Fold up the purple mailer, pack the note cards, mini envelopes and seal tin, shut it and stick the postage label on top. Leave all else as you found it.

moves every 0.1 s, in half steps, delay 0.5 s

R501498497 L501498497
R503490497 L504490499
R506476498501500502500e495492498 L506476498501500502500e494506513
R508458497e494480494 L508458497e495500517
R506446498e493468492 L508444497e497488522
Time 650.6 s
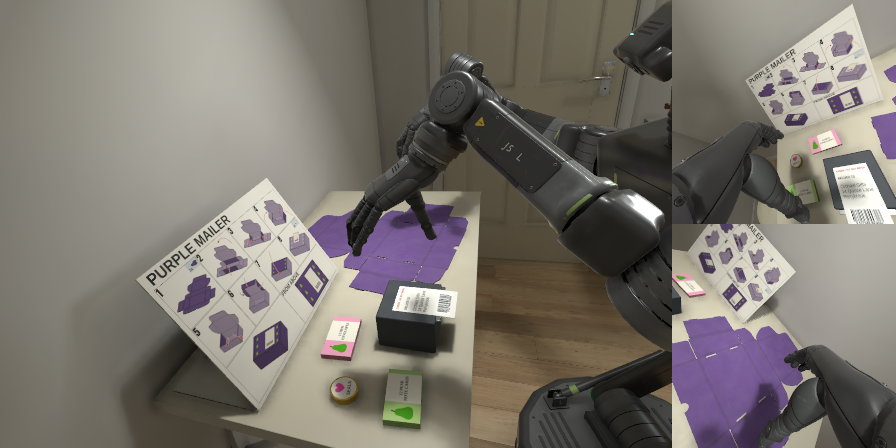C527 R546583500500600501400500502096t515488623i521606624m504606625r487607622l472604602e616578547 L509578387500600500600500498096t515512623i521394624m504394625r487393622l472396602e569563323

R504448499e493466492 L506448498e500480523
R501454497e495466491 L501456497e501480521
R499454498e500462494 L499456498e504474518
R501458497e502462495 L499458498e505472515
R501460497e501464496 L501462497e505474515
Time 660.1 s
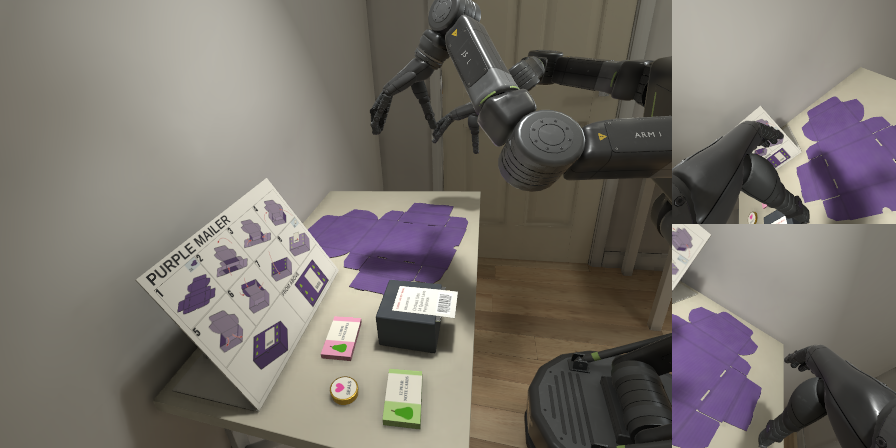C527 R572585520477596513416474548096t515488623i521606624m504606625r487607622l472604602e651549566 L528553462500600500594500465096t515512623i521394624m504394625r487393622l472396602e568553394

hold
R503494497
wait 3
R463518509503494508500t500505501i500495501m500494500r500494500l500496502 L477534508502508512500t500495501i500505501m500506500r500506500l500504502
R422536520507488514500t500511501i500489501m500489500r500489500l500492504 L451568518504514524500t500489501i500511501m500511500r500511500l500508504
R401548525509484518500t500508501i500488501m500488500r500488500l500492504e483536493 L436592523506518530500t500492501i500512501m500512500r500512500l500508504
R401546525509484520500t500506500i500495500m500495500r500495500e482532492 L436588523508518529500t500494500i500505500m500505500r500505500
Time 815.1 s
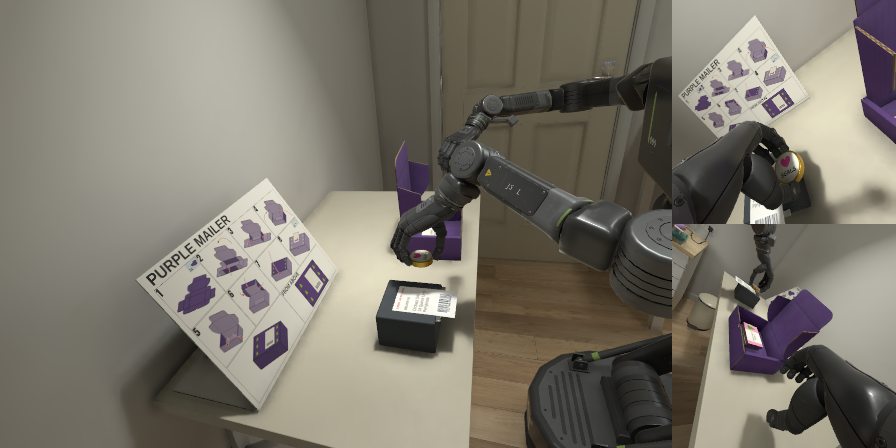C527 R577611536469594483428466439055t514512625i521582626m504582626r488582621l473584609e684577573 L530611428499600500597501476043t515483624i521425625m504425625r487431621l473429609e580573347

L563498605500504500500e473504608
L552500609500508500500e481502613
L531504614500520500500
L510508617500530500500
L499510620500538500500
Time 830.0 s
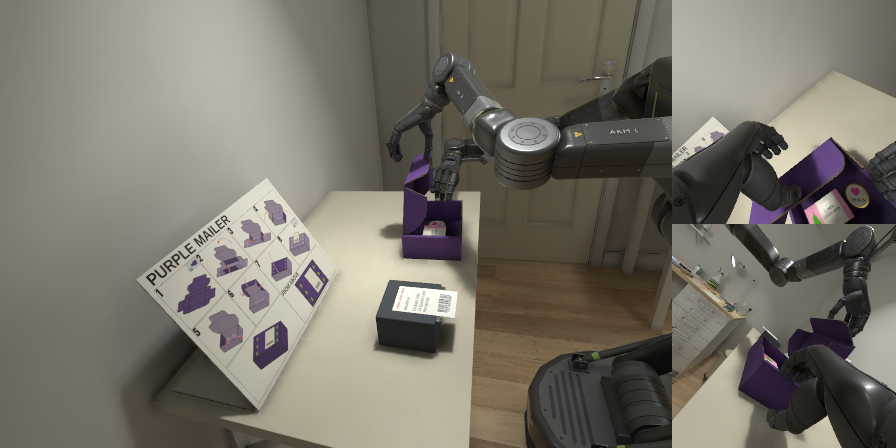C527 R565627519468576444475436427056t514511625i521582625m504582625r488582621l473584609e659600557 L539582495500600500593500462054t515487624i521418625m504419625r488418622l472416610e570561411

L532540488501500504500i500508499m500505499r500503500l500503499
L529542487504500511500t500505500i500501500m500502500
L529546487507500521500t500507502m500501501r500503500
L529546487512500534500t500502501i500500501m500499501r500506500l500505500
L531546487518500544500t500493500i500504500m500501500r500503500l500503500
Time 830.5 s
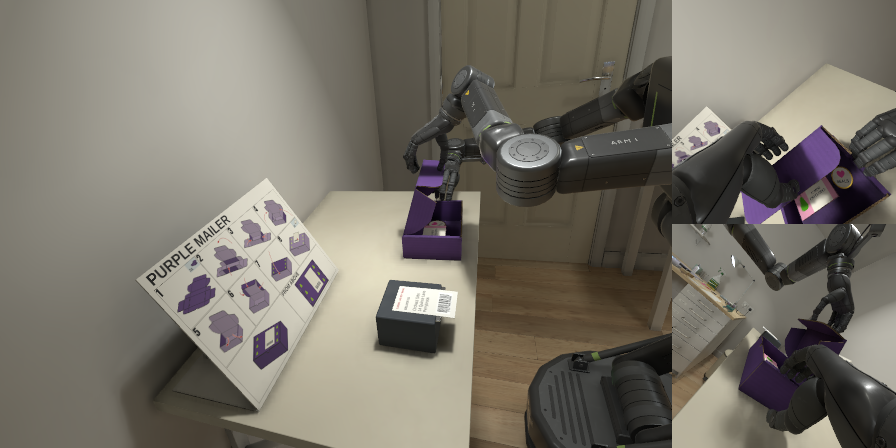C527 R565627519468576444475436427056t514511625i521582625m504582625r488582621l473584609e659600557 L548591492499600501593501462041t515478624i521423625m504421625r488421622l473419610e570567406

L528544488518500544500t500491499r500504500l500505500e503536473
Rm501485498 L520540491516500539500r500503500l500503500
L512538493515500535500i500504499m500501500
L511538494515500535500
L506538494514500533500t501495499
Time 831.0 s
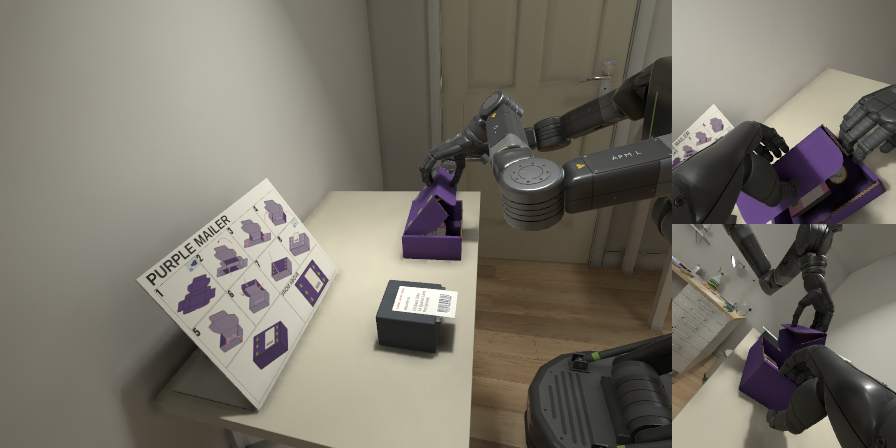C527 R565627519468576444475436427056t514511625i521582625m504582625r488582621l473584609e659600557 L556601489476597509590526464039t515479624i521425626m504424625r488426622l473424609e570577400

L506538494513500529500
L506538494509500524500
L507534495507500519500r500502500e509520501
L501522497504500511500
hold
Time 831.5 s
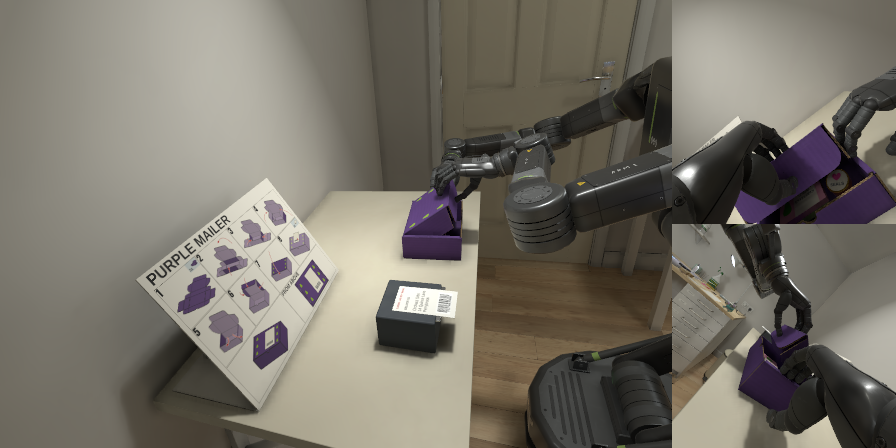C527 R565627519468576444475436427056t514511625i521582625m504582625r488582621l473584609e659601557 L560610488447582522576558469035t515476624i521427625m504425625r488429622l473427609e572585397

L494506500t501494499i499503500m500501500l500502500
L494504500
L494504500499500498500t501496500i500502500l500501500
L497504499495500493500t500499500i500501500r500501500l500499500
Ri499499501 L502504499493500486500t501500500i501500500m500499500r500499500l500498500
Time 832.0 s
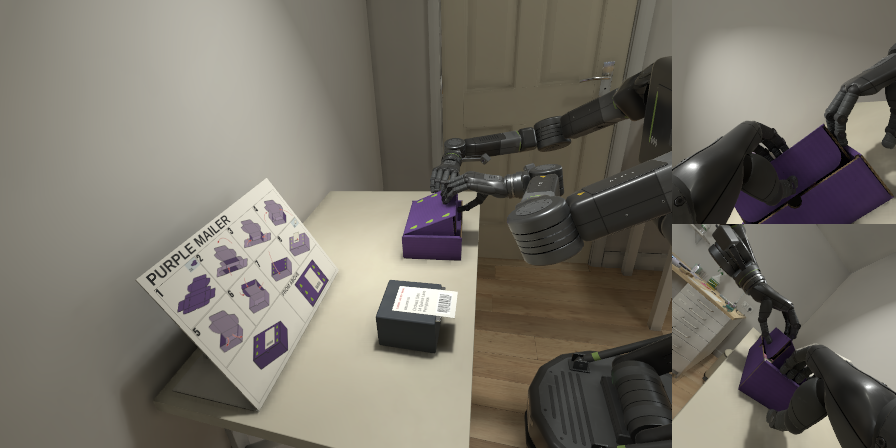C527 R565627519468576444475436427056t514511625i521582625m504582625r488582621l473584609e659600557 L562615487436572527567569473035t515476624i521427625m504425625r488429622l473427609e574590396

Ri499499500 L504504499491498482500t500501500i500499500m500498500l500497500
Rm501485497 L504506499493498479500t500498500i500501500m500499500r500501500l500499500
L508508497493500481500t500499500i500501500m500499500r500501500l500499500
R502518499 L509510497493500481500t500502500i500499500m500498500r500498500l500497500
R503508501 L511510496492500484500t500508500i500494500m500493500r500490499l500492500e497496503
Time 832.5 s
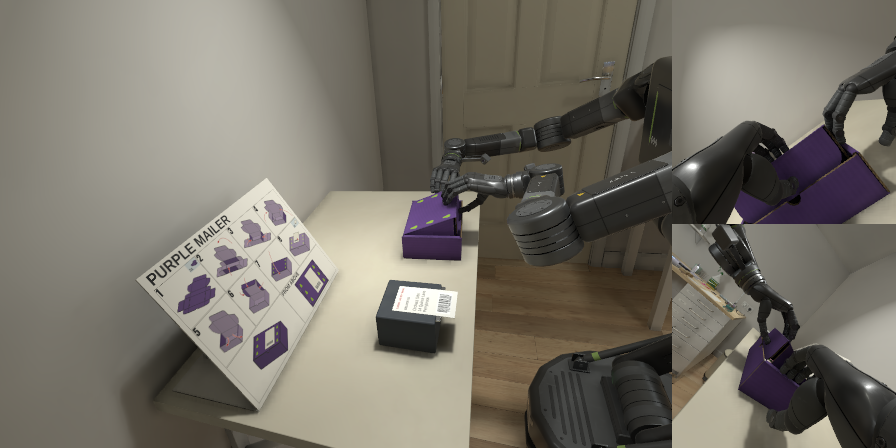C527 R565627519468576444475436427056t514511625i521582626m504582625r488582621l473584609e659600557 L563616487440576525570565471037t515478624i521426625m504426625r487429622l473428609e574590396

R501496504t501502500i501499500m500492499r500497500l500496500 L511508496492500484500t500504500i500498500m500497500r500493499l500495500
R498478507508502493500t501505500i501500500m500498500r500495500l500494500 L513510495493500481500t500508500i500493500m500493500r500491499l500493500
R495462510508506493500m500502500l500494500e500468519 L513512495493500479500t500504500i500497500m500497500r500498500l500497500
R490444512508510493500t500505500m500506501r500495500l500494500 L515516495491500482500t500508500i500493500m500494500r500496500l500496500
R490440512510510492500t500504500r500495500l500494500 L514518493492500484500t500505500i500495500m500496500l500497500
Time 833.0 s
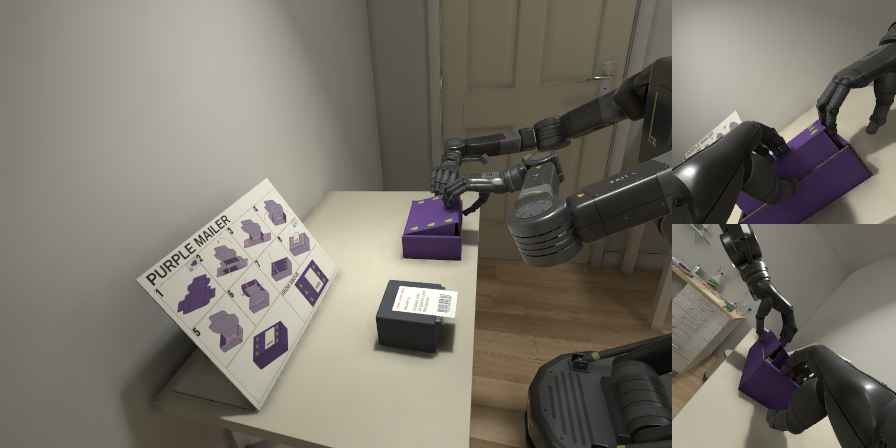C527 R565627519468576444475436427056t514511625i520582625m504581625r488582621l473584609e659600557 L565619486453586519580551468043t515480624i521422625m504421625r487424622l473423609e574590397

R488440513510510492500t500504500r500495500l500494500 L511520494495500487500
R487444511508510493500t500504500r500495500l500495500 L507518495497500491500l499498500
R492464507504508494500t500505500r500495500l500495500 L503512497i500502500m500503500
Rr500495500l500495500 Li500503500m500504500
Rt500504500r500495500l500495500 Lm500505500
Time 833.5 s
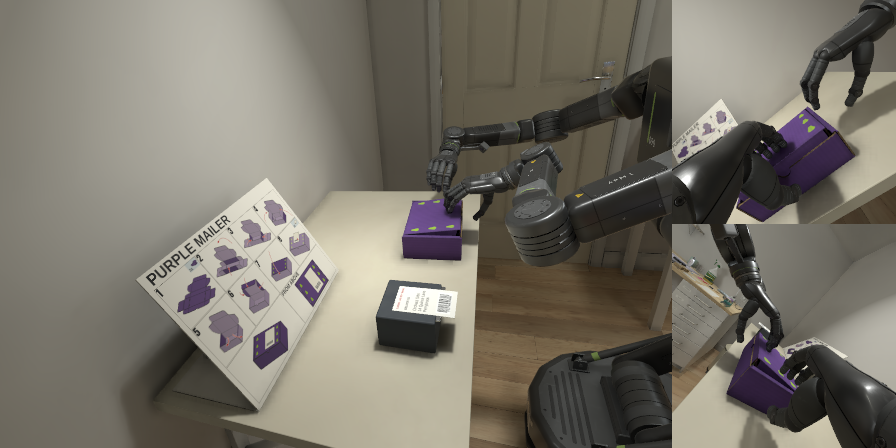C527 R563618522470582451467443425049t515517625i521582625m504581625r488575621l473575609e659593562 L569623485467594513587535465063t515489624i521412625m504410625r487416622l473415609e574590397

R501498497t500505500r500495500l500496500 L501500497i500502500m500506500
Rr500495500l500496500
Rt500505500r500495500l500496500 Lm500506500
R501496496t500505500r500495500l500496500
Rt499505500r500495500l500496500 Li500502500
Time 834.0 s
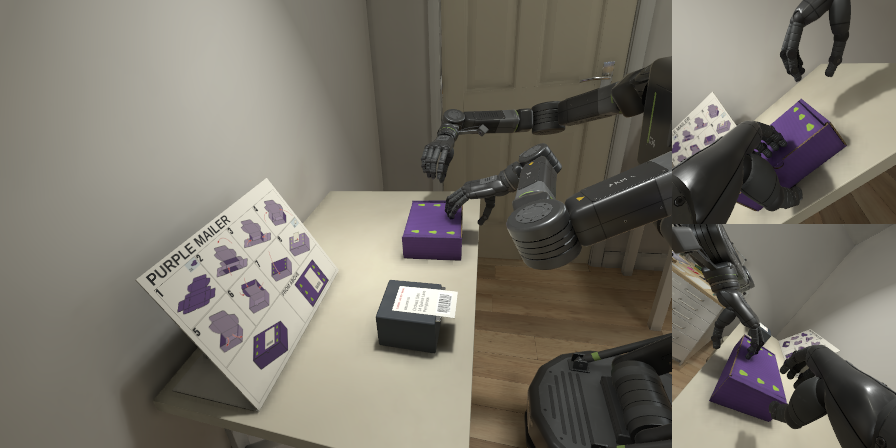C527 R561610524471585455461447425044t515523625i521582625m504581625r488567621l473567609e658589563 L570625485471595511588531464064t515490624i521413625m504410625r487415621l472413609e575592397

R501496496t499504500r500495500l500496500 Lm501506499
Rt500505500
Rt500505500 Lm501506500
Rt500505500
Rt500502499i500498500m500498500r500519500l500519500 Lm500504500
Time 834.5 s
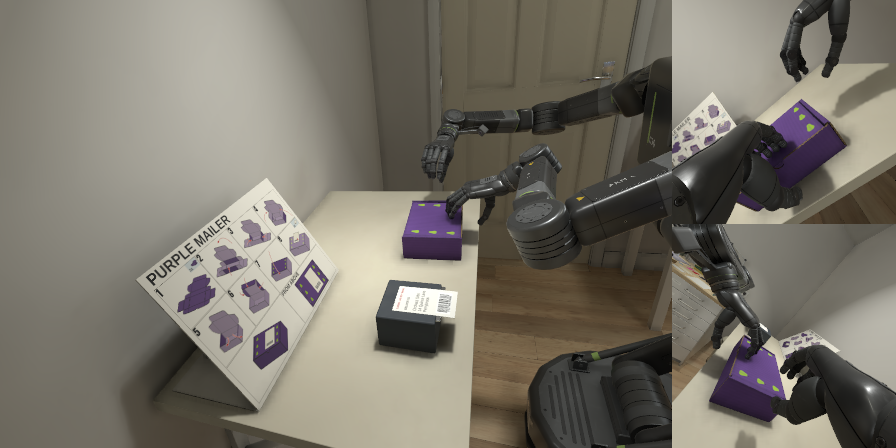C527 R561610524471585455461447425036t515530625i521582625m504581625r488560622l473561609e658589563 L570625485471595512588531464062t515490624i521414625m504412625r487415621l472413609e575592397

Rt501508497i500494500m500496500r500518500l500518500
Rt500501500i500496500m500496500r500497500l500497500
Ri500495500m500495500r500495500l500495500 Lm499504500
Ri500495500m500495500
Ri500495500m500495500r500496499l500497500 Lm499503500
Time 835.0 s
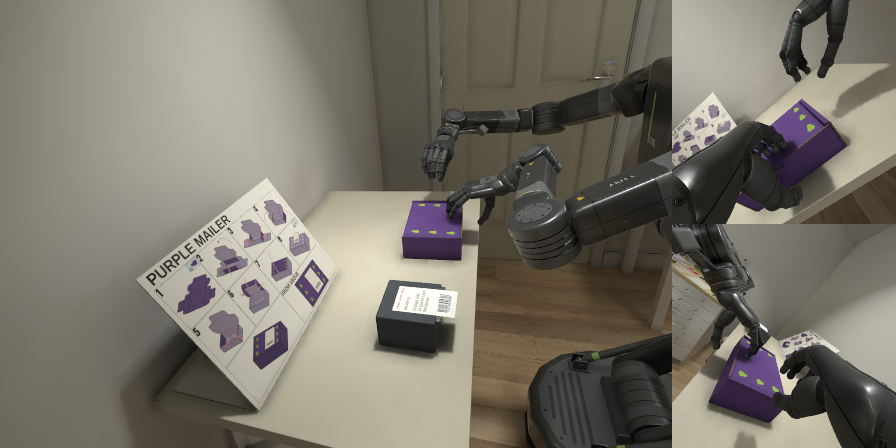C527 R561610524471585455461447425030t515537625i521581625m504581625r488559622l473562609e658589563 L570625485471595512588531464060t515490624i521416625m505414625r487415621l472413609e575592397

Ri500495500m500495500r500494500l500494500
Ri500495500m500495500r500495500 Lm500503501
Ri500495500m500495500r500496500l500495500
Ri500495500m500495500
Ri500495500m500495500
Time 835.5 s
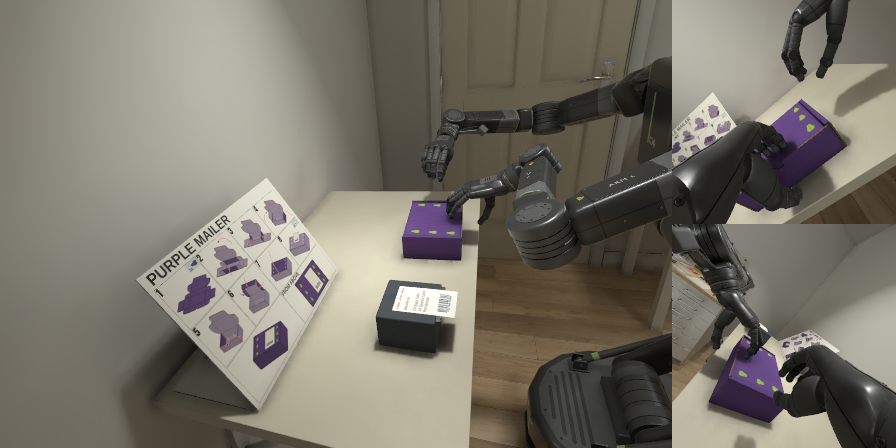C527 R561610524471585455461447425021t515538625i521573625m504573625r488563622l473566609e658589563 L570625485471595512588531464060t515490624i521416625m504414625r487415621l472413609e575592397

Ri500495500m500495500
Ri500495500m500495500 Lm500502500
Ri500495500m500495500
Ri500495500m500495500
Rt500501500m500497500 L501496497
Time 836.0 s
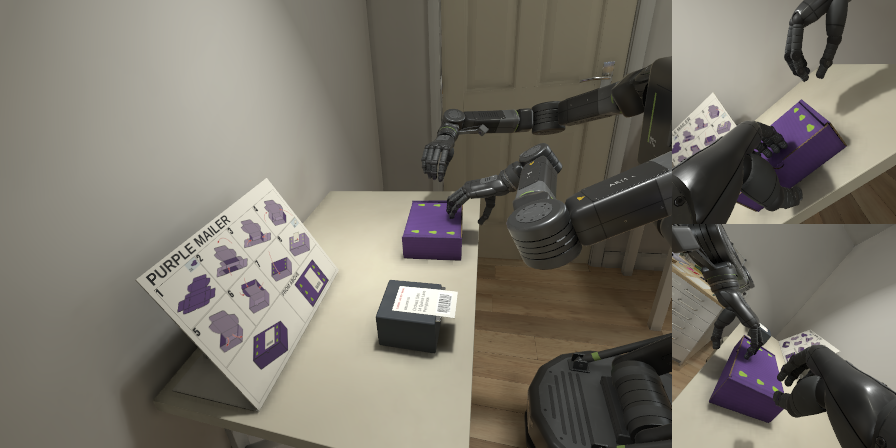C527 R561610524471585455461447425013t515538625i521566625m504566626r488556622l472558610e658589563 L570625485471595512588532464060t515490624i521416625m504414626r487415621l472413609e575592397

Rt501508498i499496499m500498499 L501470496
Rt500500499i500497500m500497500 L495444491t500497500i500503500m500505500r500503500l500504500e487468498
Rt500498500i500498500 L475436473t500491500i500509500m500508500r500509500l500510500
L453444451499498496500t500488500i500512500m500512500r500512500l500513500
L433456431498496494500t500489500i500512500m500512500r500512500l500506500
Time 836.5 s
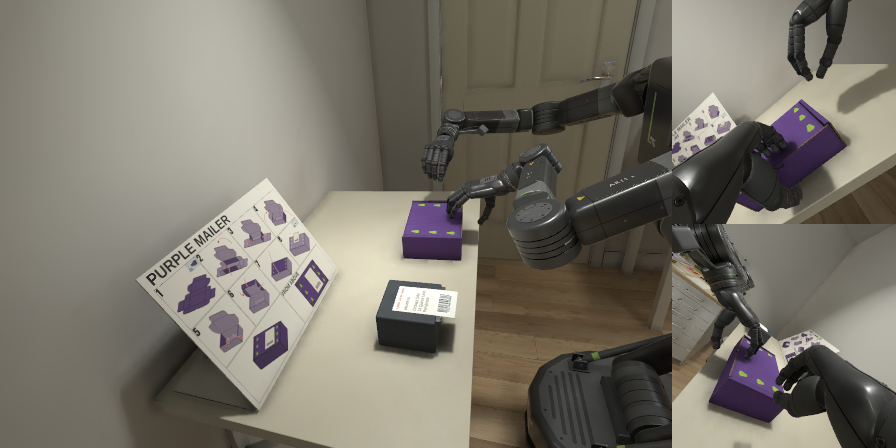C527 R561610524471585455461447425006t515538625i521558626m504558626r488556622l472558610e658589563 L570625485471595511588531464060t515490624i521416625m504414626r487415621l472413609e575592397

R501498496 L420462420498496494500t500497500i500505500m500506500r500505500l500505500e493466409
L417466417499496496500t500497500i500503500m500503500r500503500l500503500e498464405
L420466418501496496500t500501500e505466407
L421466418500494494500t500493499i500504499m500503499
L423466415498494494500t500497500i500501500m500501500r500501500
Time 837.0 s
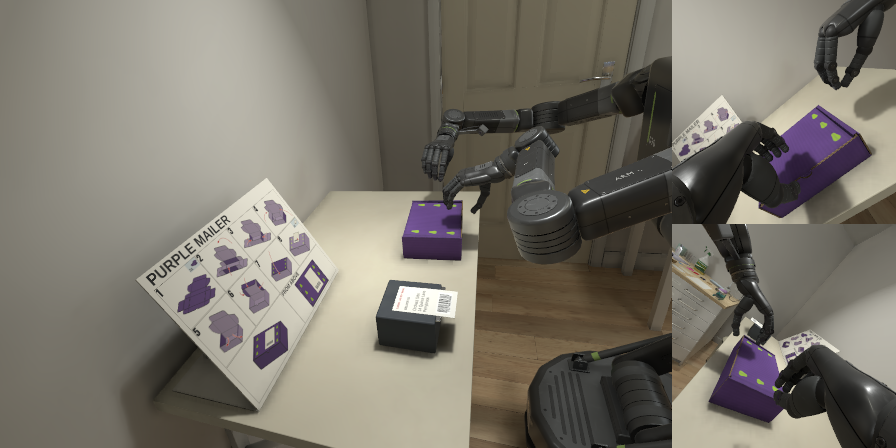C527 R561610524471585455461447425003t515538624i521556625m504556626r488556622l472558610e658589563 L561612476473596510589529465038t515480625i521427625m504427626r487427622l472425609e571584387

L431472414t500494499i500503500m500502500
L443476412500498500500t500501500i500499500m500499500
L462484407501498502500i500499500e534480418
L480492403501498504500e544482410
L499500396503500508500e560484400
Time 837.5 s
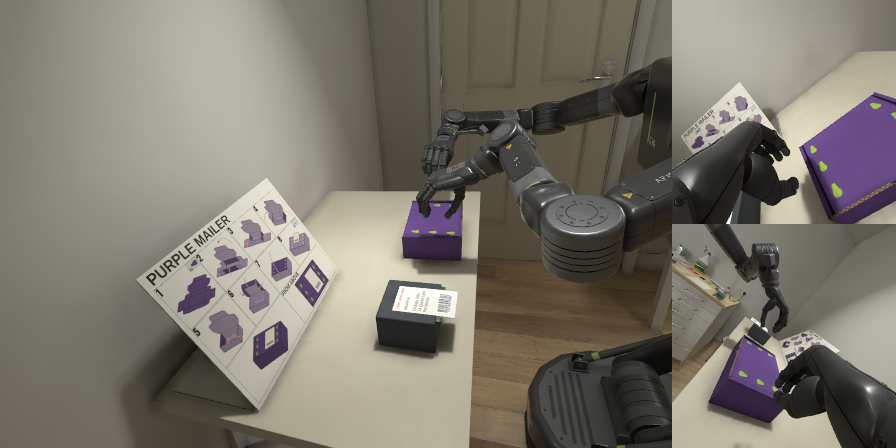C527 R561610524471585455461447425003t515538624i521556625m504555626r488556622l472558610e658589563 L540604455478597508592524469028t515475624i521432625m504432625r487430622l472428609e573575364

L516510392503502509500
L530516389504502511500
L536518387505502513500
L538520388505502515500
L537520395506502517500
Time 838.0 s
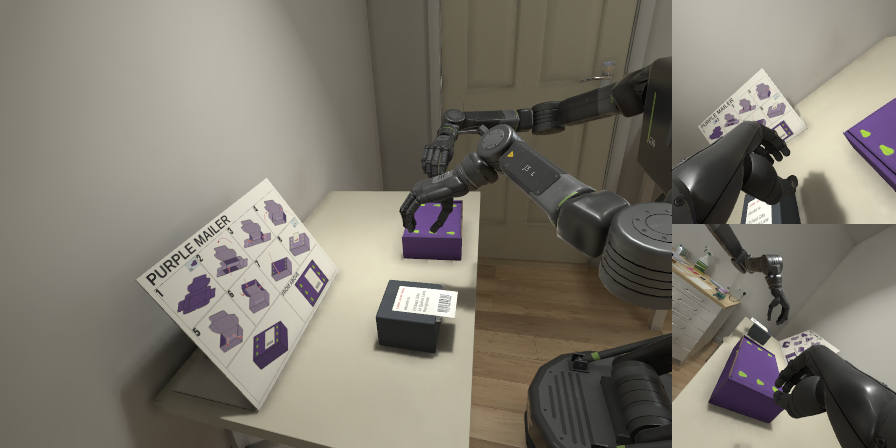C527 R561610524471585455461447425003t515538624i521556625m504555626r488556622l472558610e658589563 L531601430475596509592526470030t515475624i521431625m504431625r487430622l472428609e584571342

L532526418507502521500
L525532446510502526500
L517538470511502530500
L510538486512500532500
L505536496512500534500
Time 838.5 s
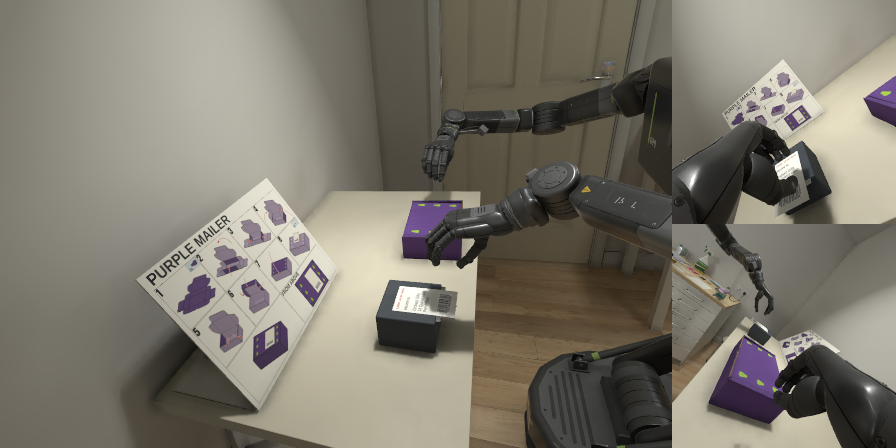C527 R561610523471585455461447425003t515538624i521556625m504555626r488556622l472558610e658589563 L538605405464593513587538469030t515476624i521431625m504431625r487430622l472428609e605565320

L506538500514500538500
L508546499516500545500
L509542501516502543500
L508522504509502524500
hold
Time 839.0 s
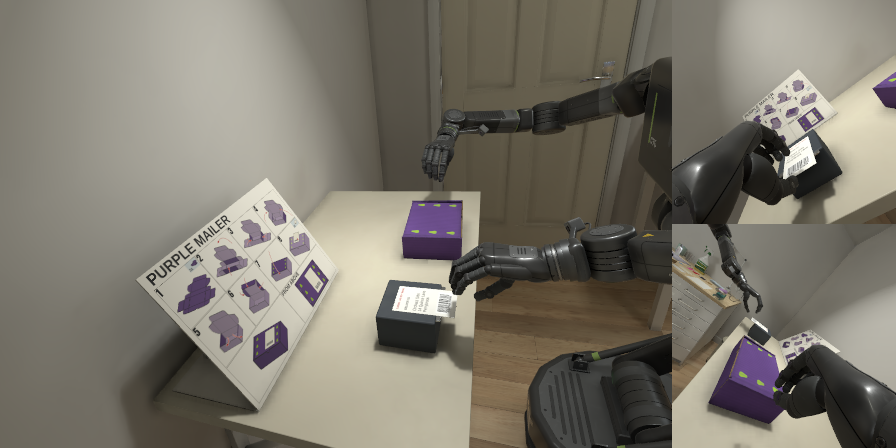C527 R561610523471585455461447425003t515538624i521556625m504555626r488556622l472558610e658589563 L542615394441578522573563474030t515476624i521431625m504431625r487430622l472428609e619559313

hold
hold
hold
hold
L501496502
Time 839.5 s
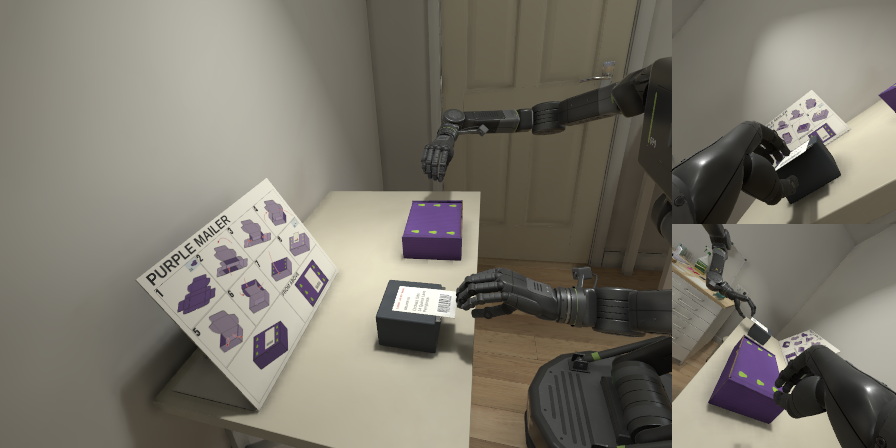C527 R561610523471585455461447425003t515538624i521556625m504555626r488556622l472558610e658589563 L543622394423557528554582480030t515476624i521431625m504431625r487430622l472428609e614568316

hold
L503496501
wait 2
L487498505
L474498510
L467498514
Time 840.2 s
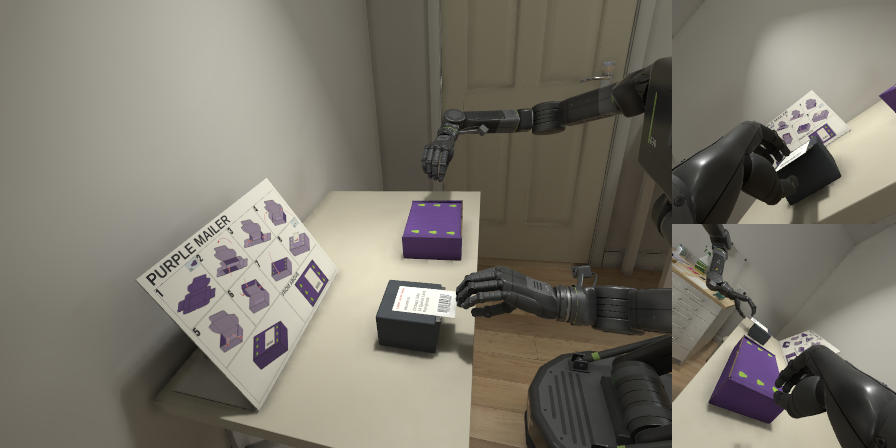C527 R561610523471585455461447425003t515538624i521556625m504555626r488556622l472558610e658589563 L543622394423558528554582480030t515476624i521431625m504431625r487430622l472428609e614568316

L471498513t500498500i500502500m500503500r500503500l500503500
L481498507t500496500i500504500m500505500r500505500l500505500
Li500504500r500505500l500505500
Lt500496500i500504500m500505500r500505500l500505500
Lt500497500i500504500m500505500r500505500l500505500
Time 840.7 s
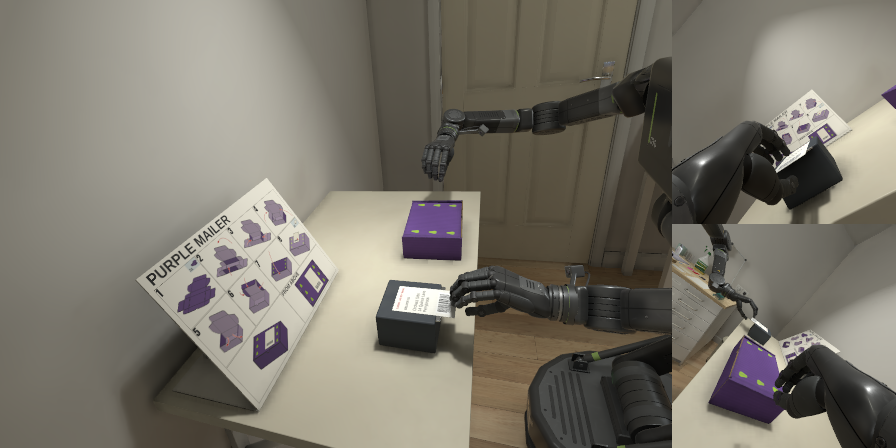C527 R561610523471585455461447425003t515538624i521556625m504555626r488556622l472558610e658589563 L539622396423558528554582480030t515476624i521431625m504431625r487430622l472428609e612570317

Lt500497500i500504500m500505500r500505500l500505500
Lt500497500i500504500m500505500r500505500l500505500
Lt500497500i500505500m500505500r500505500l500505500
Lt500496500i500505500m500505500r500505500l500505500
Lt500496500i500505500m500505500r500505500l500505500
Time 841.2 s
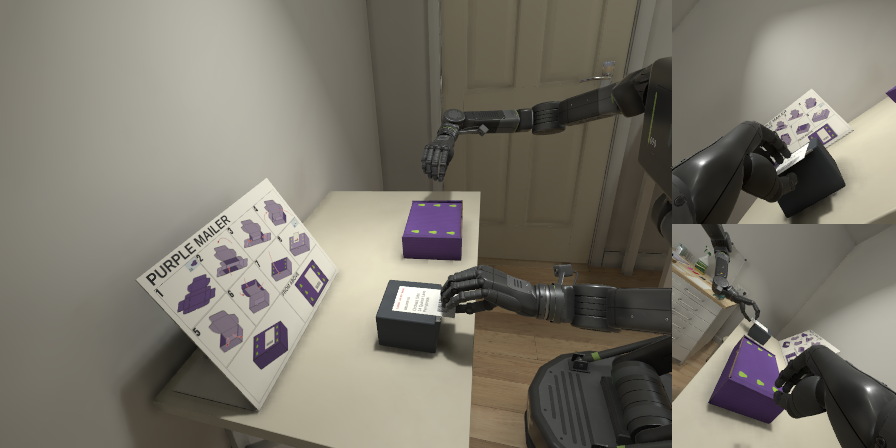C527 R561610523471585455461447425003t515538624i521556625m504555626r488556622l472558610e658589563 L536622397423558528554582480019t515471624i521436625m504438625r487437622l472435609e611571318

Lt500496500i500505500m500505500r500505500l500505500
Lt500496500i500505500m500502500r500504500l500504500
Lt500496500i500505500m500500499
Lt500499500i500501500m500502499r500503500l500503500
Lt500494498i500503498m500504498r500504500l500504500
